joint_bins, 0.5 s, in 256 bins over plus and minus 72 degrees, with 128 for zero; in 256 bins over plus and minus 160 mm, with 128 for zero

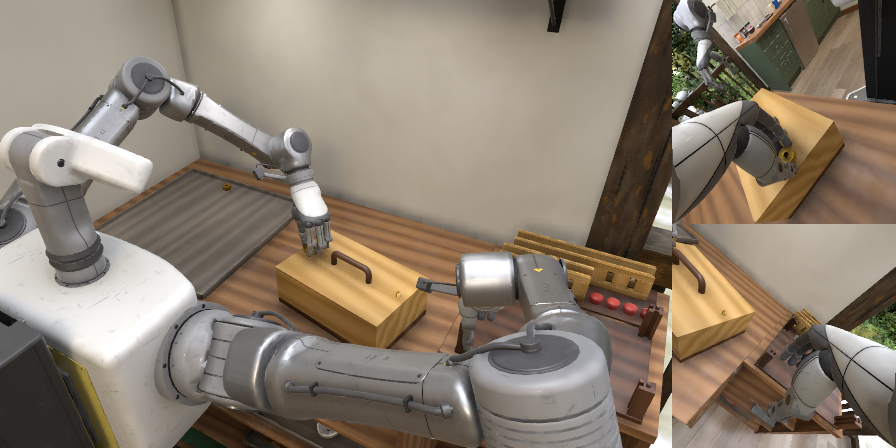R joints 42 122 -56 122 -82 31 -162, 447 -443 175, 0 0 -100, 100 9 0, 70, tips 12 8 134, 25 94 136, 6 94 135, -11 94 131. L joints 110 36 -127 85 -5 51 73, 569 -22 126, 0 1 -100, 54 84 1, 23, tips 15 -30 134, 24 -69 135, 6 -69 135, -11 -66 131. Torso joints 643. Base. Camera -247 -572 866, 71 41 -57, 49 -87 -2

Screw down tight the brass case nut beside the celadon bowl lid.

128 128 128 128 128 128 128 172 128 128 128 128 128 128 128 128 128 128 128 128 144 136 114 171 147 44 189 73 127 132 127 128 125 128 128 125 128 128 125 128 128 128 128 128
